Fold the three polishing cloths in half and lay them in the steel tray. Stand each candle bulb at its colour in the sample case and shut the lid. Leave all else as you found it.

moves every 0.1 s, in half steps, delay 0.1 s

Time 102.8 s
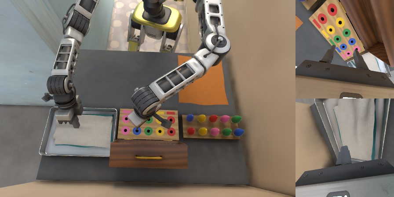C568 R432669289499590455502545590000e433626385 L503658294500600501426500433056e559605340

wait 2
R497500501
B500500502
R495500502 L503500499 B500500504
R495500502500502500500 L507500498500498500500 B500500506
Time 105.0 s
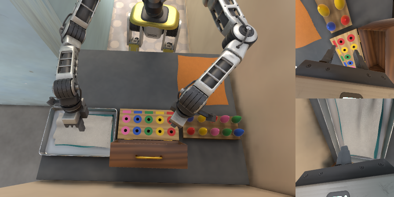C568 R439669286501589455498545589000e427634380 L539658296500600500443500418056e584605352

R448502525500508500500 L500500500 B500500524
R448500525500508500500 B500500524
R448500525500510500500 B500500524
R450500526500510500500 B500500524
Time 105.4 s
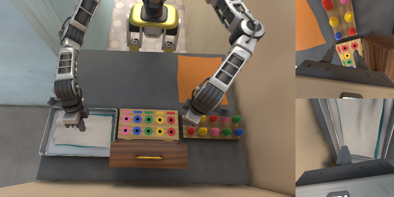C568 R439669285501589455498545589000e424637379 L550658298500600500450500413056e591605357

R450500524500510500500 B500500523
R449500524502510501500 L498500499 B500500522
R449500524502508501500 L496500499500502500500 B500500521
R450500524500508500500 L496500499 B500500520
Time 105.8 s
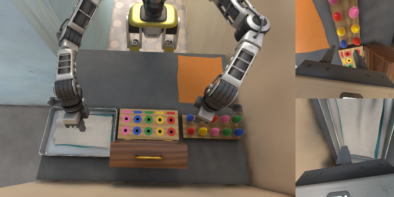C568 R439669285501589455498545589000e422638378 L560658301500600500456500410056e597605363

R455500524500508500500 L496500499 B500500520
R457500523500508500500 L496500499 B500500519
R458500521500508500500 L496500499 B500500517
R459500519500508500500e479508522 L494500498500502500500 B500500515
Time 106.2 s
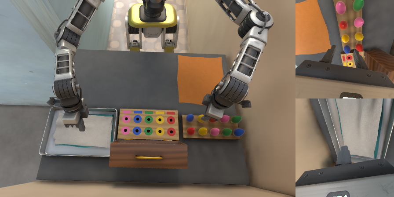C568 R439669286501589455498545589000e419639378 L568658303500600500461500408056e601605367

R461500518500506500500 L492500497 B500500513
R466502517500506500500 L492500497 B500500512
R471500515500506500500 L492498497500502500500 B500500511
R474500514 L492500497 B500500509
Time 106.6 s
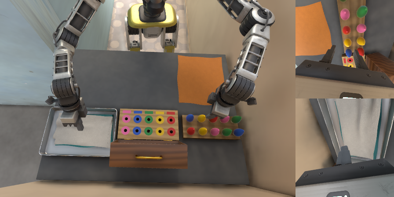C568 R437669286500589455499545589000e417640378 L572658305500600500464500407056e603605370

R477500511500504500500 L493500495 B500500507
R479500509500504500500 L493500495500502500500 B500500505
R484500509500504500500 L492500497 B500500503
R487500506 L491500497
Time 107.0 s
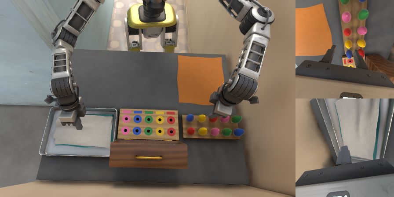C568 R435669287500589455500545589000e415639379 L574658306500600500465500406056e603605372

R490500505 L491500497500502500500
R494500504 L492500497
R497500503500502500500 L496500499
hold
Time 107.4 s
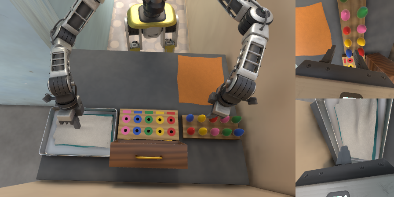C568 R433669288500589455501545589000e414639380 L572658305500600500464500407056e601605371

hold
R481500499
R461502496
R440508495
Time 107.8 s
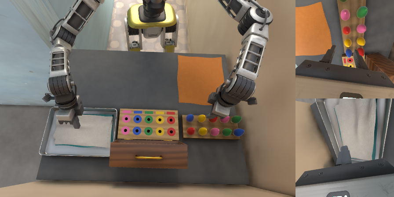C568 R432669288499589455502545589000e413639380 L572658305500600500464500407056e601605371

R427514494500502500500
R424520493
R426524492
R433528492
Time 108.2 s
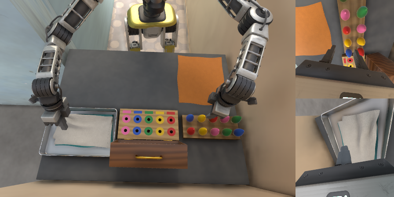C568 R417672287499589455503545589000e410637382 L572658305500600500464500407056e601605371

R436530493500502500500
R441540493
R448548491
R462546492
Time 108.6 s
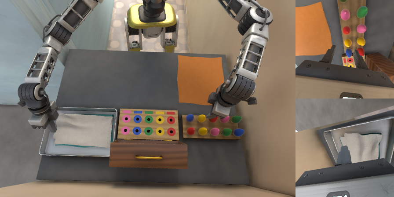C568 R403679286499589455503545589000e410636382 L572658305500600500464500407056e601605371

R474534495
R488520498
hold
R500500500
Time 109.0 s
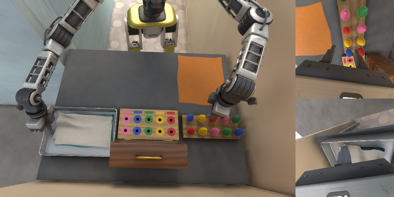C568 R397687284499589455503545589000e412637380 L572658305500600500464500407056e601605371

hold
R500502500
R498512495497500501500
R498524489496500500500
R500528487
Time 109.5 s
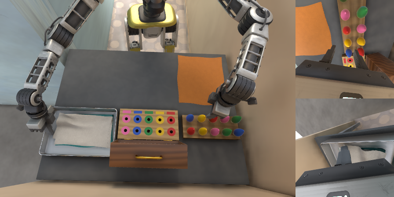C568 R397688284498589454503546589000e412637380 L572658305500600500464500407056e601605371

R502524490
R500516494
R499512497
R498508499
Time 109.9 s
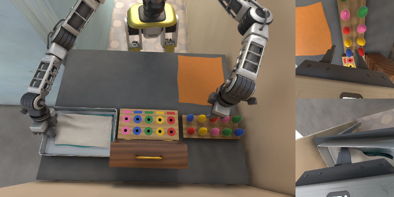C568 R397693282498588453503547588000e415638377 L572658305500600500464500407056e601605371

hold
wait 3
R500504500
R499502497
R500502494500500500500
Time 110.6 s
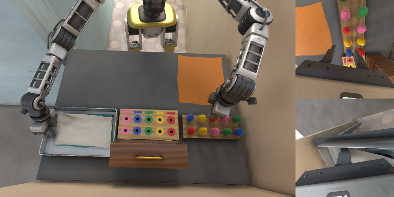C568 R396693282498588453503547588000e416638377 L572658305500600500464500407056e601605371

R500502489498500499500
R500502487
R501502485497500501500
R499502485
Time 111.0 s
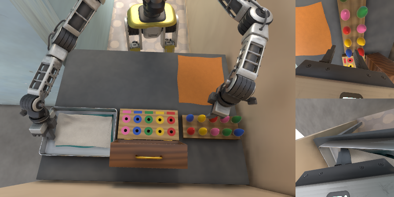C568 R396693280499588452503548588000e417636375 L572658305500600500464500407056e601605371

R499502487
R500502489498500499500
R499502491
R500502494
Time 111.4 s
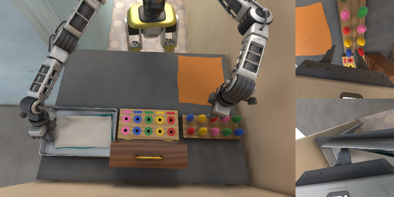C568 R396693277498587451503549587000e420635371 L572658305500600500464500407056e601605371

hold
hold
hold
R500482504
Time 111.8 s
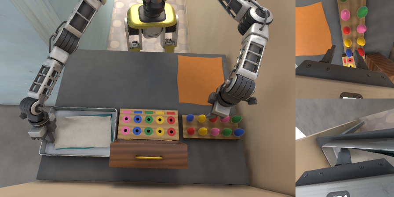C568 R396693276499587450503550587000e421634370 L572658305500600500464500407056e601605371

R505456510504500501510
R522428517506500500507e469502525
R542414524509500499509
R557428530511500500500
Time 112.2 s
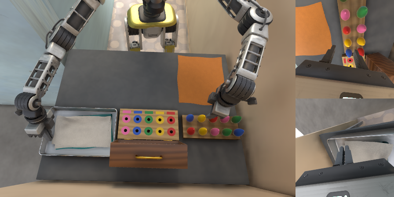C568 R400682279498588453503547588005e416635374 L572658305500600500464500407056e601605371

R568450534513500500506
R578470537513500499500
R586478538514500497506
R595482542516500497500
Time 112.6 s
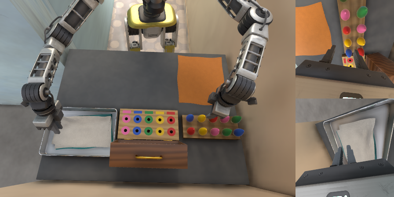C568 R415671286498592461503539592020e412635378 L572658305500600500464500407056e601605371

R603486545517500500505e518512492
R607490544515500499500e526516486
R607492544516500497506e530516481
R604494541516500497500
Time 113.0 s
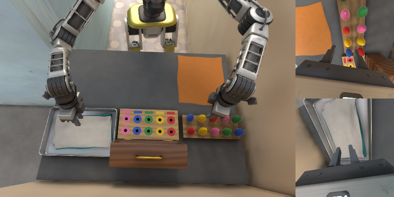C568 R437668296499596472504528596031e415637377 L572658305500600500464500407056e601605371

R603496538513502499503
R601500538511506498500e532498476
R600500535510510497504e524484475
R598500534509512499500e526478471
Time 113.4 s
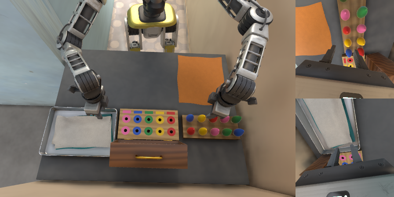C568 R459668304499598481507519598038e422639372 L572658305500600500464500407056e601605371

R598502534509514499504e533480469
R599502532510514497500e537480469
R599502532508514496504e540476468
R600502530508514496500e547472466
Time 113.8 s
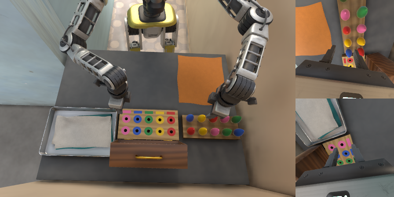C568 R481668311498599488517512598046e429634366 L572658305500600500464500407056e601605371

R600502530510512497503e557478468
R602504529510512497500e564480470
R602504529507514498504e570488477
R600504529507514498500
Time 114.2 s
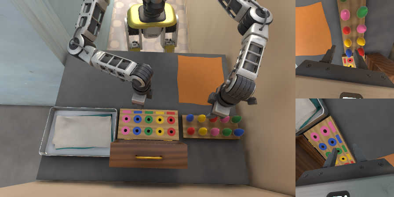C568 R503669318499600494527506596053e441629358 L572658305500600500464500407056e601605371

R597506527508512496500
R580506521507510498500
R558504515504508500500
R531502507
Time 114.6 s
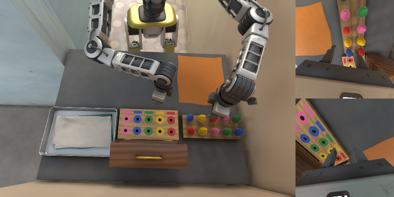C568 R522670323499600500535500594053e458629356 L572658305500600500464500407056e601605371

R510502502501500498503
hold
hold
hold
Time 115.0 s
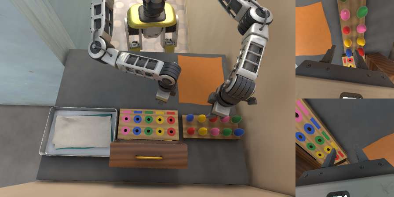C568 R525670324500600500536500593056e461629356 L572658305500600500464500407056e601605371

hold
B497500504
B490500516
R499498502 B479499534
R503498503 L503498503 B469499549
B462498560
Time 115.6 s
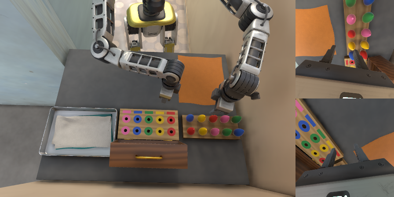C568 R530671328500600501531499595056e465629357 L578658312500600501468501405056e604605380

L503498503 B459498565
B459497565
B463498559
B470499548
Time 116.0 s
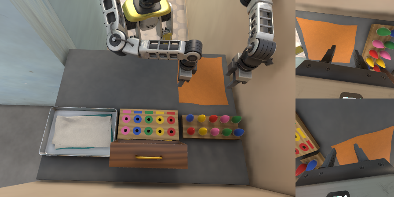C568 R548670351500600500513500599056e479629366 L600658344500600500487500401056e612605415

L499502497 B480499532
R499500497 L498502495 B491499515
R497502497 L496502494
hold
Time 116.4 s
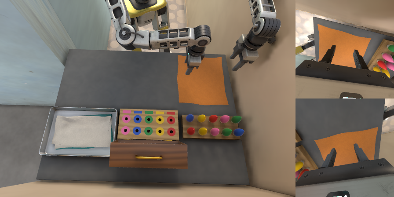C568 R556670364500600500502500600056e486629372 L608658363500600500497500400056e613605435

hold
hold
hold
hold
R500510500 L500516500
